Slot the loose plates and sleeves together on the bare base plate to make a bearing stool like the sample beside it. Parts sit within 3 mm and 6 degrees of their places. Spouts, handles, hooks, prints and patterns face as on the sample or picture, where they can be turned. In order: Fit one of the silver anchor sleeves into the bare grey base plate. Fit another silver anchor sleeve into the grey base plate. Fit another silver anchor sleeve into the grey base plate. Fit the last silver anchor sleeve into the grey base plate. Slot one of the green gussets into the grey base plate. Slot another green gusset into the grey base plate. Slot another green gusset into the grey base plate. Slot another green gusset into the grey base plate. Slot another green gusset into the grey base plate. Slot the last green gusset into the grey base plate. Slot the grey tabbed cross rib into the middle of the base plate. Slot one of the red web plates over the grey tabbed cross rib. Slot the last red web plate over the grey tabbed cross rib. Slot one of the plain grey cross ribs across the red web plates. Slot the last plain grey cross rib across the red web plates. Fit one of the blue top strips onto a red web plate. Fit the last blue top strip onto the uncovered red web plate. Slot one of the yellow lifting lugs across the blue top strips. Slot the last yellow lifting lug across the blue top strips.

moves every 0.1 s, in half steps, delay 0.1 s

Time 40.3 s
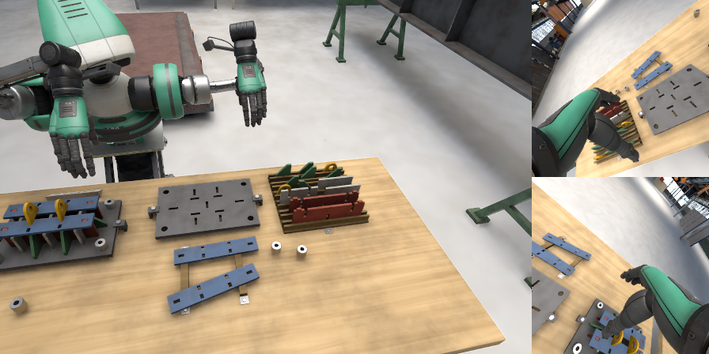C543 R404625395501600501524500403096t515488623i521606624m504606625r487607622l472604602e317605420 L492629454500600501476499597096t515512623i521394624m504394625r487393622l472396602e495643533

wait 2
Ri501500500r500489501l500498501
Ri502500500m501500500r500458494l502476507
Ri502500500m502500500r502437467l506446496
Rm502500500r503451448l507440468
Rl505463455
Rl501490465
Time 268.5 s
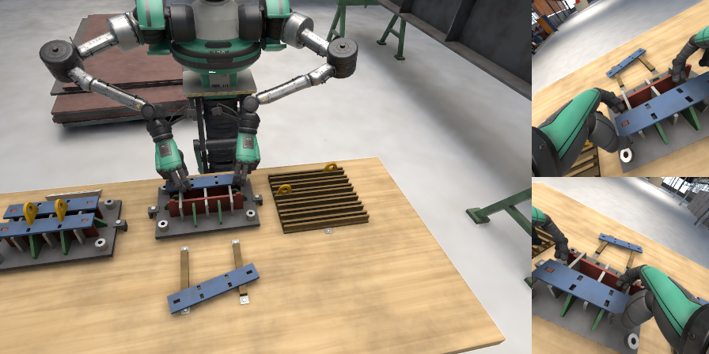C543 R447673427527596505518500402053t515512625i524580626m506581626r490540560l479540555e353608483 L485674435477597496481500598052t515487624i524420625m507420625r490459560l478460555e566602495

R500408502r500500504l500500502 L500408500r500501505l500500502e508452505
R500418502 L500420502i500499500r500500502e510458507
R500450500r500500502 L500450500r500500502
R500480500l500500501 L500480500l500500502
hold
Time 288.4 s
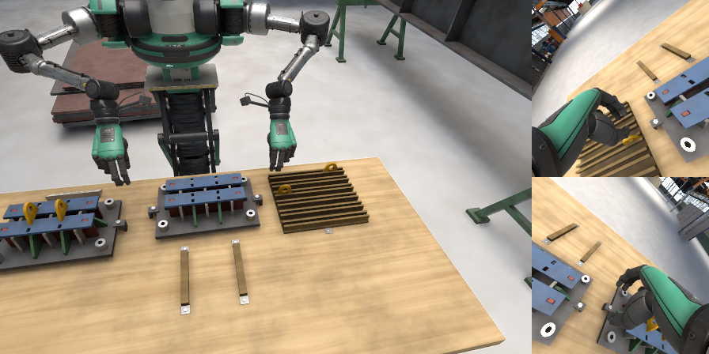C543 R409653410503600500518500402052t515513624i524580625m506580625r490540566l479539560e330599476 L517663436494600497481502598018t515470624i524437625m507438625r490460566l479461559e548593535

R458496501 L598522561500500496500t500496499i499503499m500502499r500500499l500500499
R480498501 L600524561500500496500t499503501i500498500m500497501r500500501l500500501
L600522559500500496500
L600524559500500496500m500498501
L600522559498500496500
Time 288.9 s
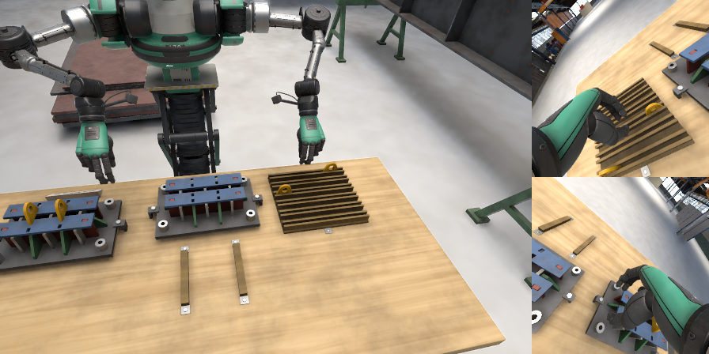C543 R402652411501600500518500402052t515513624i524580625m506580625r490540566l479539560e324598480 L544669452498600496482503598017t515469624i523437625m506437625r490460566l478461559e552595558

L600522559498500496500
L598522559500500496500
L588530554500500496500
L575538545500500496500
L550542530
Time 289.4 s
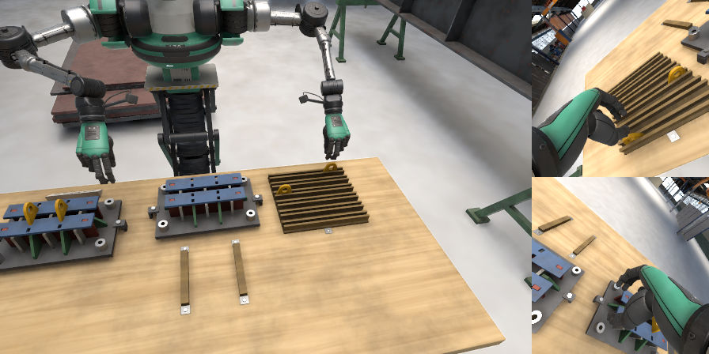C543 R402652411501600500518500402052t515513624i524580625m506580625r490540566l479539560e324598480 L565675465501600496482504598017t515469624i523437625m506437625r490459566l478461559e551596568

L523536514500500498500
L506522502
L500508500
hold
hold
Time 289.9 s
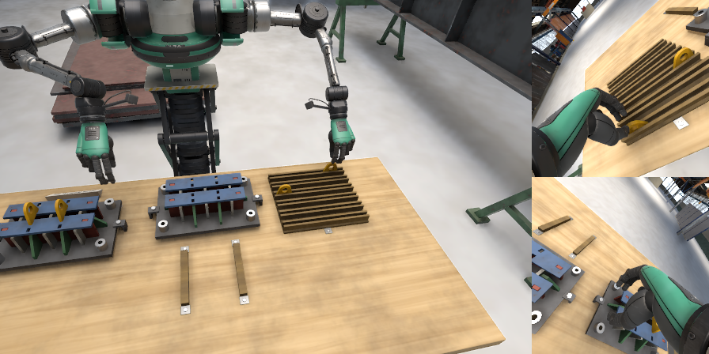C543 R402652410501600500518500402052t515513624i524580625m506580625r490540566l479539560e324598480 L570681468502600496482504598017t515469624i523437625m506437625r490460566l478461559e551596568

hold
L500512500
L498526500502502502500
L498534500
L498530500
L500520502
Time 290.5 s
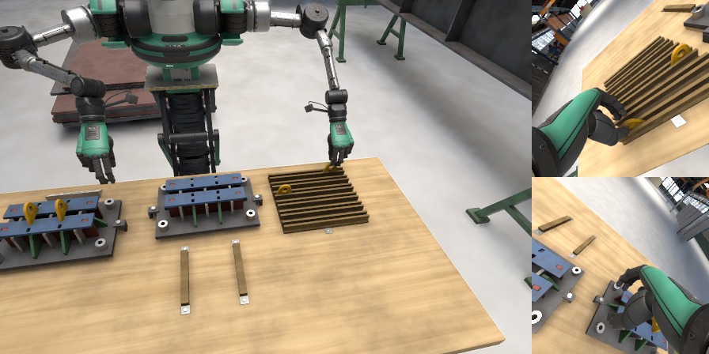C543 R402652411501600500518500402052t515513624i524580625m506580625r490540566l479539560e324598480 L570685468501600497483503598017t515469624i523437625m506437625r490460566l478461559e551597565

hold
hold
hold
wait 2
L502498498
hold
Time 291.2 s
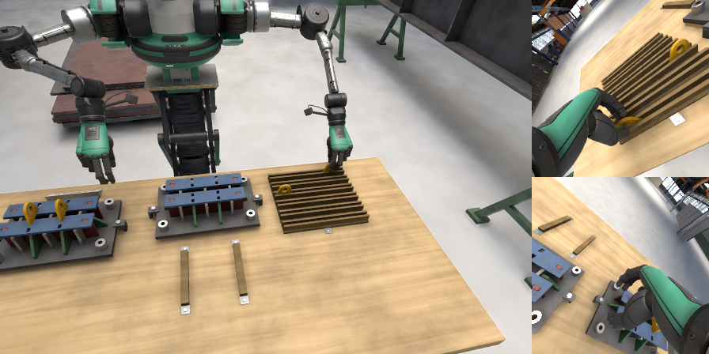C543 R402652411501600500518500402052t515513624i524580625m506580625r490540566l479539560e324598480 L570688468501600497483503598017t515469624i523437625m506437625r490460566l478461559e551597564

L500498498
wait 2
L500502500t500495500i500504500m500505500
hold
Lt500495500i500504500m500506500
L500500500t500495500i500504500m500506500
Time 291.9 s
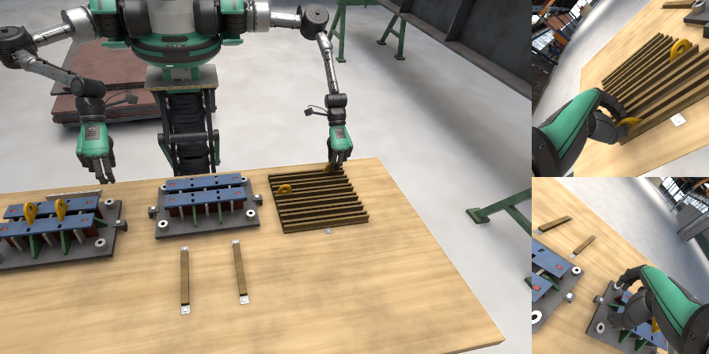C543 R402652411501600500518500402052t515513624i524580625m506580625r490540566l479539560e324598480 L570688468501600497483503598010t515466624i524440625m506441626r490459566l478461559e551597564

Lt500496500i500504500m500506500
Lt500500499i500505500m500501499
Lt500500499i500505500
L500498500t501493498i500501499m500504498
L500488500t501487497i499502499m499507498r500500498l500500498
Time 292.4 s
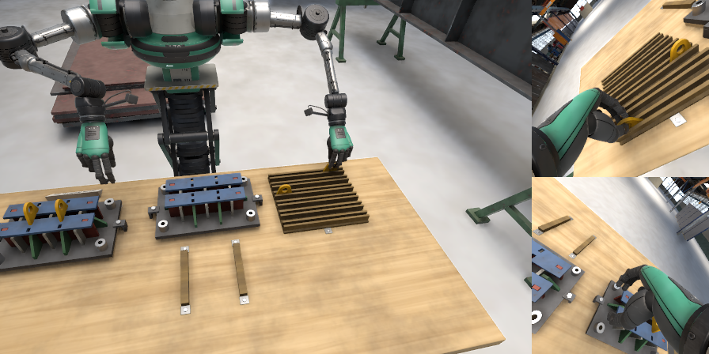C543 R402652411501600500518500402052t515513624i524580625m506580625r490540566l479539560e324598480 L570688468501600497483503598006t515465625i524445626m506444625r490460566l478461559e551597564

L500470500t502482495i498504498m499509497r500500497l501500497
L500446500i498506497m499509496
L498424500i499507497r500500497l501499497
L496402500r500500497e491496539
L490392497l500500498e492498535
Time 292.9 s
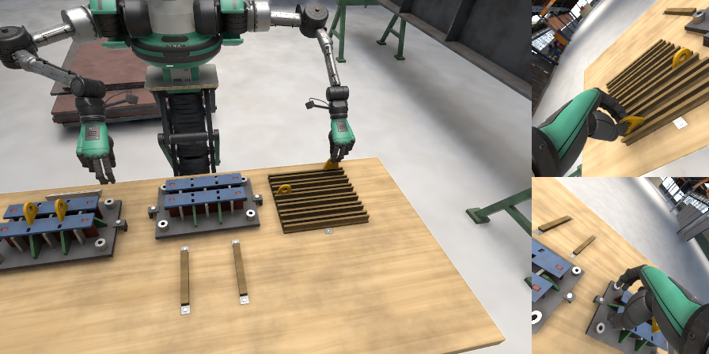C543 R402652410501600500518500402052t515513624i524580625m506580625r490540566l479539560e324598480 L570679468501600497483503598003t515462625i523444625m506445626r490460563l479461556e551596568

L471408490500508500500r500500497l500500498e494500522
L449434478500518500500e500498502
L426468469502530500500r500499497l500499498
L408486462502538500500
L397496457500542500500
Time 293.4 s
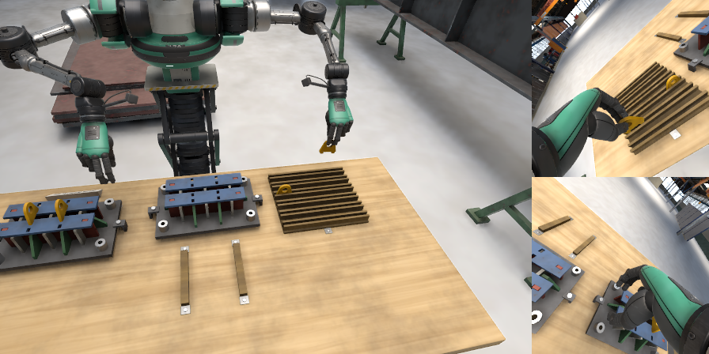C543 R402652411501600500518500402052t515513624i524580625m506580625r490540566l479539560e324598480 L558659463501600497497503600003t515462625i524444625m506445626r491459558l479460553e551595570

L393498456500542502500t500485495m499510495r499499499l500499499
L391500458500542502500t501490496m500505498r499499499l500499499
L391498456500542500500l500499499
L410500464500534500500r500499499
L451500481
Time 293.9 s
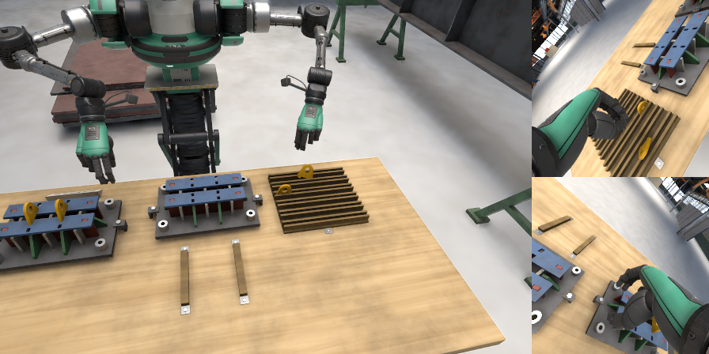C543 R402652411501600500518500402052t515513624i524580625m506580625r490540566l479539560e324598480 L532659452499600497533503594000t516455623i523447624m506450624r490458557l478458551e552594556

Lr500499499
R500498502
L500498502500500500500t500494498i499502499m499503498r500499499l500500499
R490492505 L502486504t500497499i499500500m500501499r500500501l500500501
R475482508 L506468506t499506500i500495500m500494500r500500503l500500503
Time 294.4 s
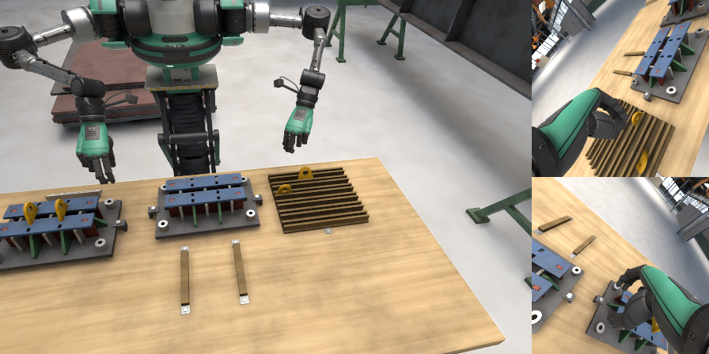C543 R402652411501600500518500402052t515513624i524580625m506580625r490540566l479539560e324598480 L528659451499600497537503593000t516456623i523447624m506450624r490457556l478458551e552594555

R449468518 L509466509502510498500t499513501i501491501m500488501r500501506l501503507
R426458529 L507478509504524496500t499514502i501491501m500488501r500502505l501502504
R409454536 L506490506504534494500m500492501r500501504l500501503
R403452535 L506494504506538494500l500500502
R405452534 L506496504507540492500r500500502
